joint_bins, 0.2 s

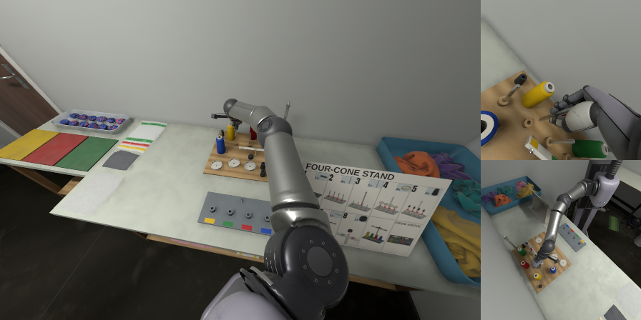R joints 103 47 40 42 94 48 -121, 604 -525 130, 0 0 -100, 54 -84 0, 0, tips 12 32 104, 20 44 105, 5 45 105, -9 35 50. Torso joints 764. Base. Head -45 49. Camera 107 -59 654, 46 -47 -75, -71 -70 0

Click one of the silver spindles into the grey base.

164 138 109 181 102 151 181 0 128 128 128 128 128 128 128 128 128 128 128 128 128 128 128 128 128 128
